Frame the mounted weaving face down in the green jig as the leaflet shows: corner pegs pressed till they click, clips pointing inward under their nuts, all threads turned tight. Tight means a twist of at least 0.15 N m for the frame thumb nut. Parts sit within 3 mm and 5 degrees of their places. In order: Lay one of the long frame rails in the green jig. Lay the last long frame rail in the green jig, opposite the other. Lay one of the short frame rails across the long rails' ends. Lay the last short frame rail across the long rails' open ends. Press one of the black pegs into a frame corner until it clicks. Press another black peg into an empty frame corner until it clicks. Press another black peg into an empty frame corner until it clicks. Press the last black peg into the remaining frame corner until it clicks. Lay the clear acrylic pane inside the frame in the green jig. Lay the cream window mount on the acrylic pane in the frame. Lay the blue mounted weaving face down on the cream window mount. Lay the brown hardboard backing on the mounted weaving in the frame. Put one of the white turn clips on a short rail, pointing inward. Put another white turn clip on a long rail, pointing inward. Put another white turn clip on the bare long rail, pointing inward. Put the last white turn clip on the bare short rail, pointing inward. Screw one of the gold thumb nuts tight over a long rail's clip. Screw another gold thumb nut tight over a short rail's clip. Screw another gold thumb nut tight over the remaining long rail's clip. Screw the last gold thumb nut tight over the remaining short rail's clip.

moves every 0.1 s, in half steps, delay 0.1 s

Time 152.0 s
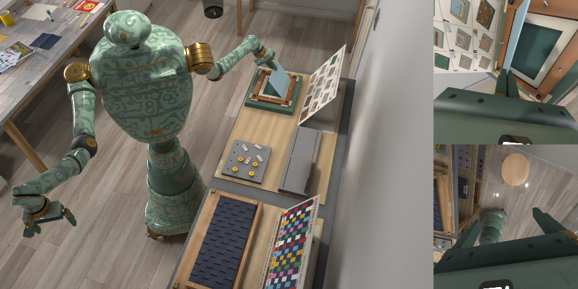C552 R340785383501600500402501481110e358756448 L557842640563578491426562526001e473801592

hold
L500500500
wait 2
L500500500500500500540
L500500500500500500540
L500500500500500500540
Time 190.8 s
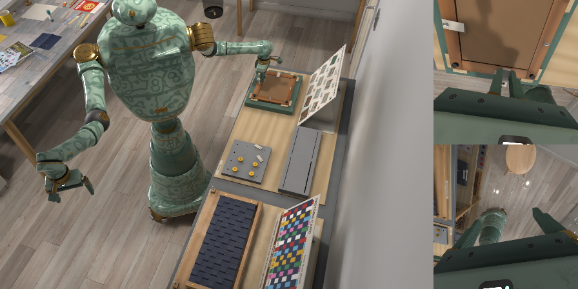C552 R349785413501600500403501476110e364757478 L540855638500600499465499406015e468796635

L501524504
hold
hold
L499500499
hold
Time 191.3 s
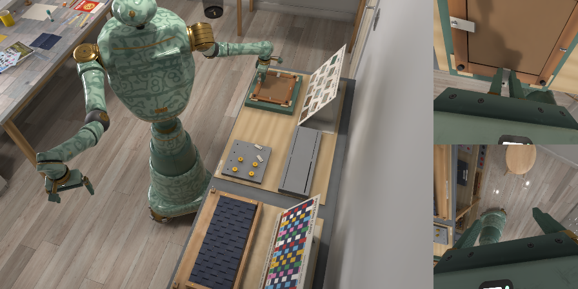C552 R349785413501600500403501476110e364757478 L540859639500600500466500406015e468797634

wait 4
L500502500
L501506501499498499500
L501510501500498497500
L500510503
L500508500
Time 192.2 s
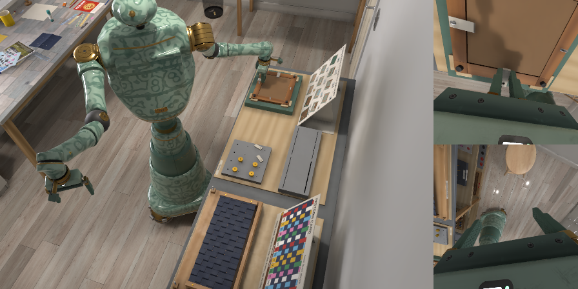C552 R349785413501600500403501476110e364757478 L541860639501600500467500406015e468798633

L500508500
L500508500
L499510501
L500512500
L500512500
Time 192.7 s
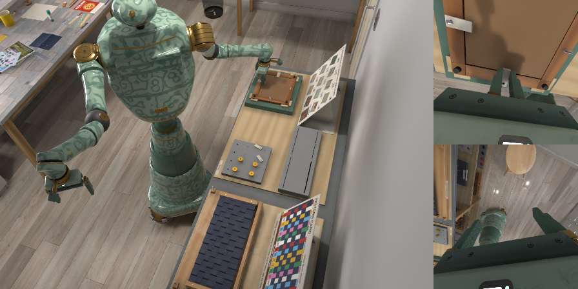C552 R349785413501600500403501476110e364757478 L540863639501600500467500406015e468799632

L500510500
L499510501
L500510500
L500506500
L500502500
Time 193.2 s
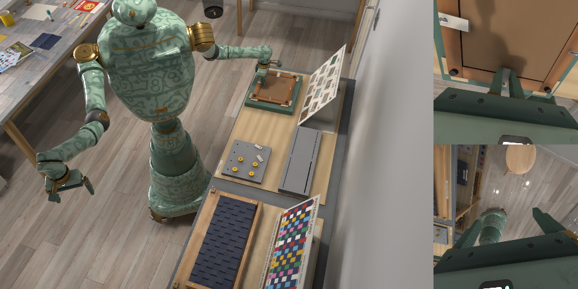C552 R349785413501600500403501476110e364757478 L541866639501600500467501406015e468799631

hold
hold
L500500500500500500514
hold
hold
hold
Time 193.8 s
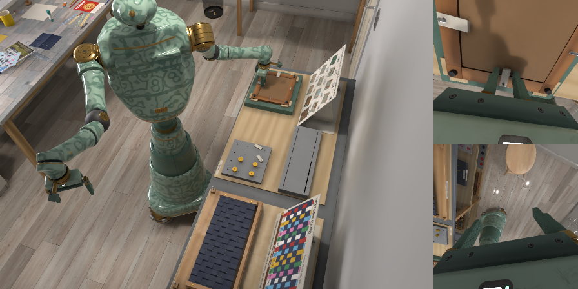C552 R349785413501600500403501476110e364757478 L541866639501600500467501406029e468799631

L499496501
L499482501
L500466494
L497452469500502500500
L491450438500506500500e486500500
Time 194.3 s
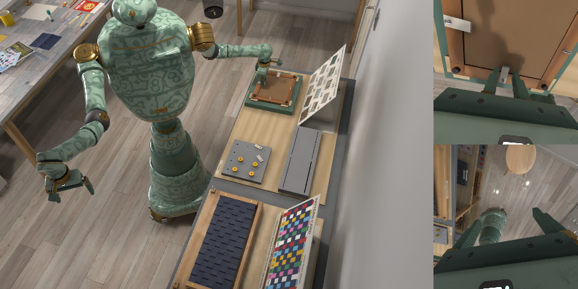C552 R349785413501600500403501476110e364757478 L540860636501600500466501406029e467798633

L487468405499510501500e487512484
L486490384499512501500e494522475
L486502376499512501500e500526469
L486502376499512501500e506526466
L486500376499512501500e511526463
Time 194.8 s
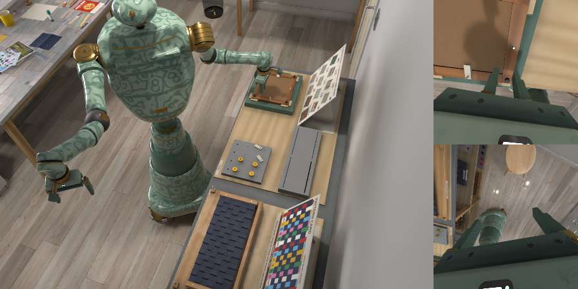C552 R349785413501600500403501476110e364757478 L536856608501600500457501410029e465803627

L484500377500512500500e515526459
L484500377500512500500e520526455
L484500377499512501500e525526449
L484500374499512501500e527528442
L484500377499512501500e527526436
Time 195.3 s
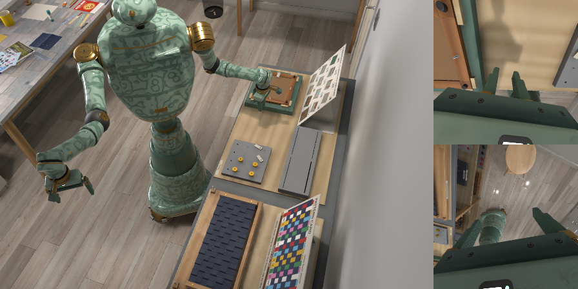C552 R349785413501600500403501476110e364757478 L532856575501600500448501415029e471810614

L484500377499512501500e528524429
L484500377499512501500e527522425
L484500377500512500500e527518419
L484502380500512500500e522514418
L486512390499512501500
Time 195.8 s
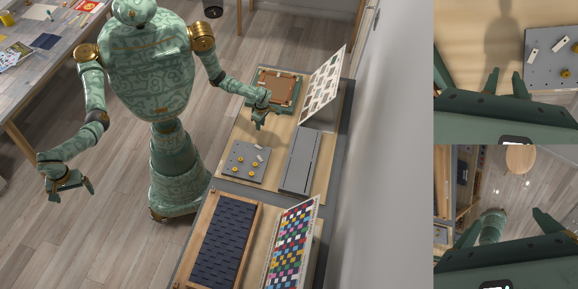C552 R349785413501600500403501476110e364757478 L528857543500600501439501421029e478815593

L488524407497510500500
L491532446499506499500
L496532482
L499520499
L500508503
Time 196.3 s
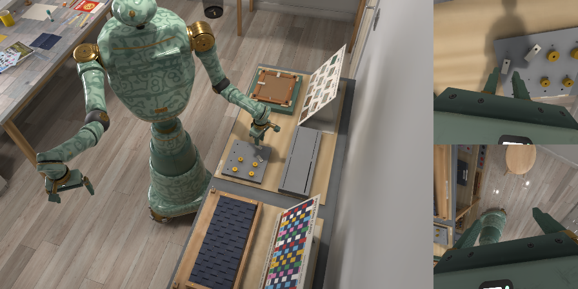C552 R349785413501600500403501476110e364757478 L526864530500600500435501424029e481816586

hold
hold
hold
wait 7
L500508500
L499518499
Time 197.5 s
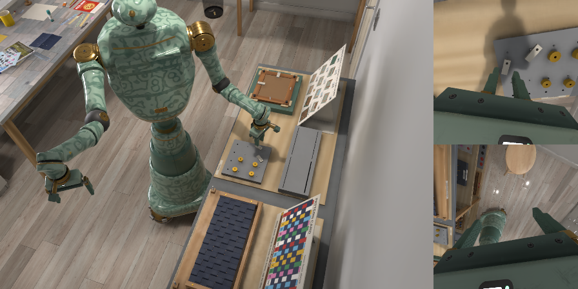C552 R349785413501600500403501476110e364757478 L526865530500600500435500424029e481816586

L500534500
L500544500
L499540501
L499528501499500499500
hold
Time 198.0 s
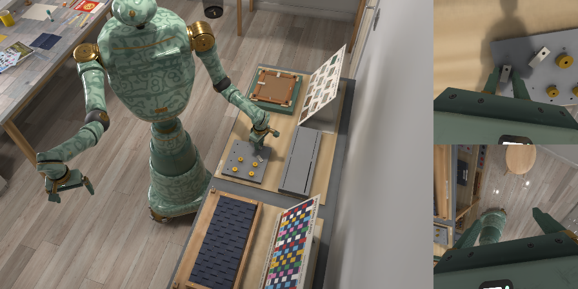C552 R349785413501600500403501476110e364757478 L526874530501600500435500424029e482815587

hold
L499500501
L499500501500500500479
L500500500
hold
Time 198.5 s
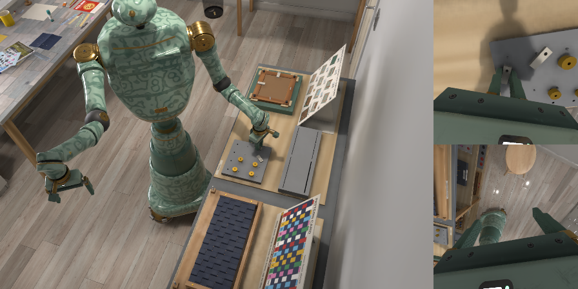C552 R349785413501600500403501476110e364757478 L526874530501600500435500424015e482815588

hold
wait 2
L499482501
L503466506
L514454528500496500500
L528450557501494501500
